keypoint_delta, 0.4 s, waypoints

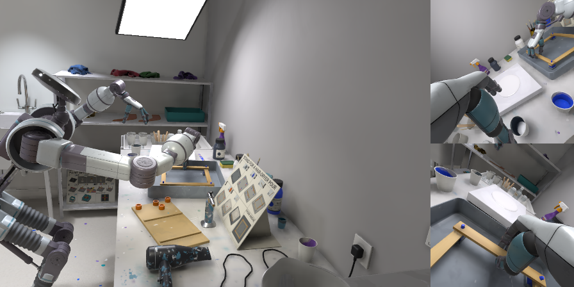R -133 702 1923, 1 100 2, -16 -2 99, 18, tips 22 39 153, 30 77 154, 6 77 154. L -498 514 2200, 0 100 1, -99 0 -12, 119, tips 21 14 152, 30 -130 154, 6 -130 154. Base. Camera 1560, 2 27 96, 100 -8 0

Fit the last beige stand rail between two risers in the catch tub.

R500500500501500496500500505t500498499i500502500m500502500 L500500500 B500500500
